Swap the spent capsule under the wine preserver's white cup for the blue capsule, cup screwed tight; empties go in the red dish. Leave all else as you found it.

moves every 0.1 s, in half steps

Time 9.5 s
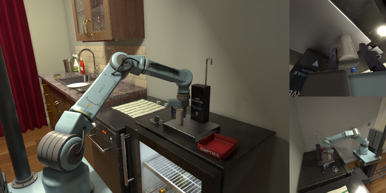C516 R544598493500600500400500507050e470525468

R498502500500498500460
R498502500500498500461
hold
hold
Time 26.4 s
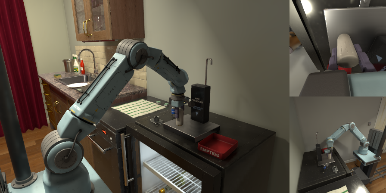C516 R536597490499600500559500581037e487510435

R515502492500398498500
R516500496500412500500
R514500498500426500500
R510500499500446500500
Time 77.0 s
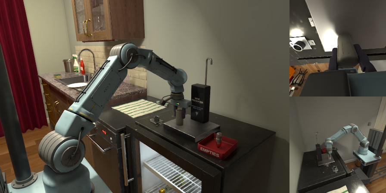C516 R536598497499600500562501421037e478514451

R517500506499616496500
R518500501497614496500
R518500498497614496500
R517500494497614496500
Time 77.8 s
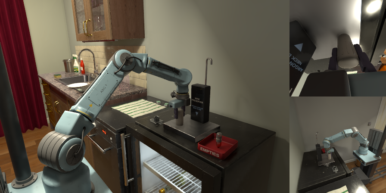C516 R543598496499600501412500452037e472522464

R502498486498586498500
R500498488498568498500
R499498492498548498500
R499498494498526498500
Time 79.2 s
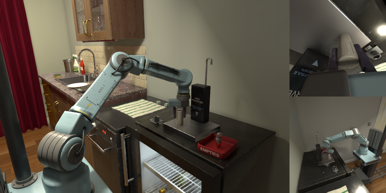C516 R544598493500600501400500507038e470525467

hold
hold
hold
R498498502500490500500
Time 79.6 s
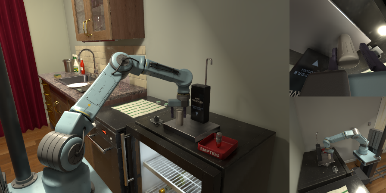C516 R544598493500600500400500506051e470525467

R501498506500470500500
R504498512500448500500
R504498518500424500500
R499500518498408500500
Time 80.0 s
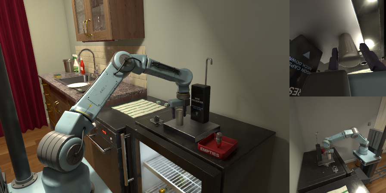C516 R544598496500600500408500462051e472524465

R490500518498398500500
R484500518500388502500
R482500513500386502500
R479500511498386500500
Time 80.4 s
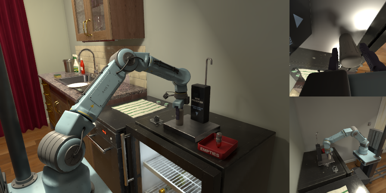C516 R541598499500600500466500406051e475520460

R477500505498386500500
R476500499500386500500
R477500493500388500500
R477500491498386500500
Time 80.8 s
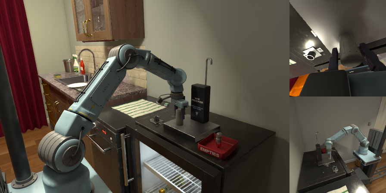C516 R536598499500600500540500409051e476515453

R482500486498388502500e506480471
R485500482500388502500
R489500477500386500500
R492500475500388500500
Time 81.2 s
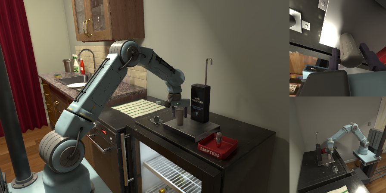C516 R532598494500600500598500481051e479511446

R499500476498388500500
R503500477498388500500
R507500479500390502500
R513500480500392502500
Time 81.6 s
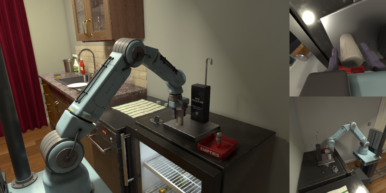C516 R533598490500600500580500560051e484509438

R518500481500394500500
R518500487500398500500
R517500492500408500500
R518502496500422502500
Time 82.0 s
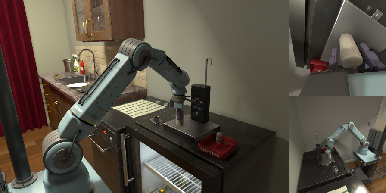C516 R537598487500600500519500598051e490511431

R512502500500442502500
R509500505500460500500
R503498508500476500500
R501500506500486500460
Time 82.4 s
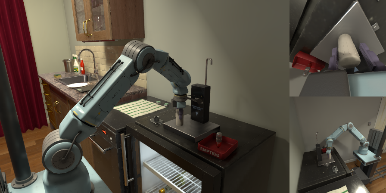C516 R539598488500600500492500600051e493513430

R501502504500494500460
R500500502500500500460
R500500500500500500461
hold
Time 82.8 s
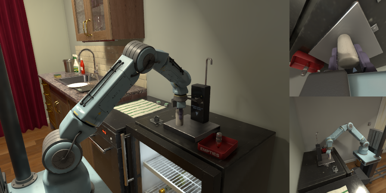C516 R539598489500600500490500599038e493513430

hold
R500500498500504500500
R496500501500522500500
R494502501500544500500
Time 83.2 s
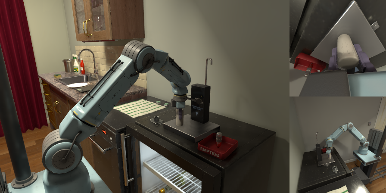C516 R538598489500600500502500600038e492513431

R490502501500568500500
R486502504500586500500
R487500508500598500500
R487500510500602500500
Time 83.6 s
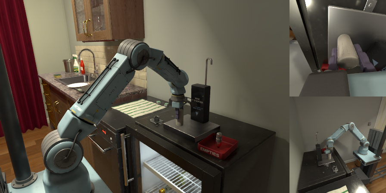C516 R535598490500600500563500578037e488511435

R489500512500606498500
R492500513500612498500
R494500515500614498500e469502539
R498500516500612498500e471504540
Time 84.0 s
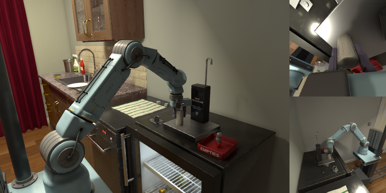C516 R534598493499600500600501506038e482511441

R502500516500612498500
R504500516500612498500
R508500513500612498500
R510500511500612498500
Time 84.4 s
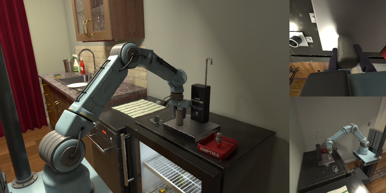C516 R535598496499600500579501438037e479513449

R511500509500614498500
R513500506500614498500
R514500502498614498500
R514500498498614498500
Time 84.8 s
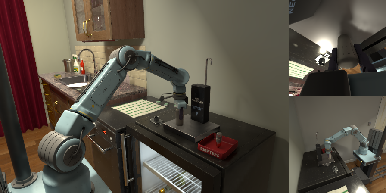C516 R539598498499600501495501400037e476517456

R513500494498612498500
R511498492498612498500
R509498489498614498500
R506498487498610498500e478520533
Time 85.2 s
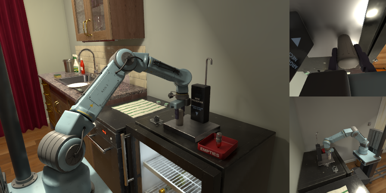C516 R542598496500600501429500430037e474521461

R504498487498598498500
R501498490498582498500
R499498492498566498500
R497498492500556498500
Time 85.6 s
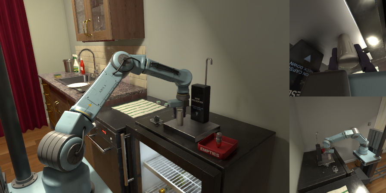C516 R543599494500600499401500484038e471524466

R497498490500548500500
R497498490502540498500
R496498488502528498500
hold
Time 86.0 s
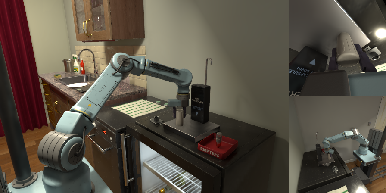C516 R544599494500600499400500501038e470525468

hold
R497498490502510498514
hold
hold
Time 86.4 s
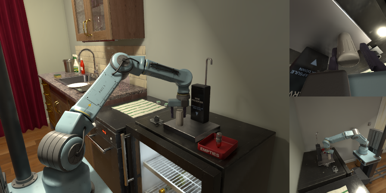C516 R544599494500600500400500505052e470525468

hold
R495496491500502500500
R501482490
R505460491
